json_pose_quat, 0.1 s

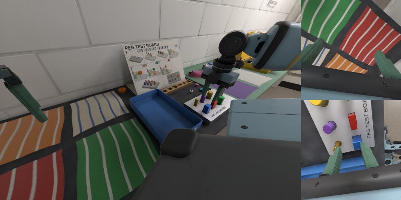R 203 -529 107, 1 -1 -100, -93 36 -1, 40. L 432 -1 239, 0 0 -100, 0 100 0, 110. Base. Head -54 37. Camera 198 -70 370, 46 -65 -60, -81 -58 0
{"right": {"position": [0.203, -0.529, 0.107], "rotation": [0.001, -0.564, 0.826, -0.008], "gripper": 0.040}, "left": {"position": [0.432, -0.001, 0.239], "rotation": [0.000, -0.001, 1.000, 0.000], "gripper": 0.110}, "base": [0.000, 0.000, 0.000], "head": [-0.951, 0.649]}

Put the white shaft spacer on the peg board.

{"right": {"position": [0.226, -0.562, 0.109], "rotation": [0.001, -0.565, 0.825, -0.008]}, "left": {"position": [0.432, -0.002, 0.239]}, "head": [-0.949, 0.650]}
